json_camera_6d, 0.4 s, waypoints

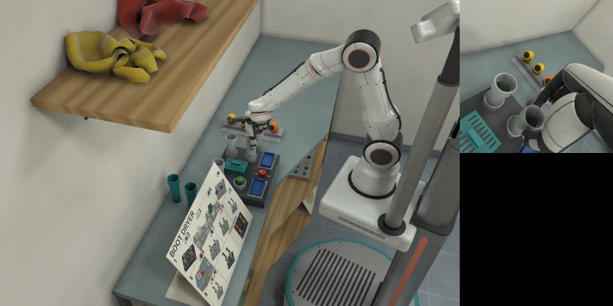R 94 -54 1732, 3 74 67, -4 -67 74, 29, tips 21 32 176, 21 100 178, 9 64 89, -14 61 79, -31 59 72. Base. Camera 1283, -2 -74 -67
{"arm": {"position": [0.094, -0.054, 1.732], "rotation": [-0.999, 0.043, -0.010, -0.036, -0.668, 0.743], "gripper": 0.029, "thumb": [0.021, 0.032, 0.176], "index": [0.021, 0.100, 0.178], "middle": [0.009, 0.064, 0.089], "ring": [-0.014, 0.061, 0.079], "little": [-0.031, 0.059, 0.072]}, "base": [0.000, 0.000, 0.000]}

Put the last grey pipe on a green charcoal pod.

{"arm": {"position": [0.094, -0.058, 1.729], "rotation": [-0.999, 0.043, -0.010, -0.036, -0.668, 0.743], "gripper": 0.035, "thumb": [0.021, 0.027, 0.176], "index": [0.021, 0.105, 0.178], "middle": [0.009, 0.062, 0.098], "ring": [-0.014, 0.059, 0.085], "little": [-0.031, 0.057, 0.077]}, "base": [0.000, 0.000, 0.000]}
